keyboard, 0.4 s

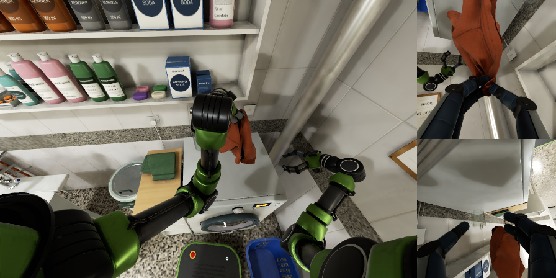R 401 615 391, -78 58 25, -34 -5 -94, 60, tips 0 -39 146, 12 38 147, -12 38 147. L 105 313 402, 56 68 48, -40 -28 87, 0, tips 0 8 143, 12 -2 146, -12 -2 146. Base. Head 5 48. Camera 1674, 0 75 67, 100 0 0

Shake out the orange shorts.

-
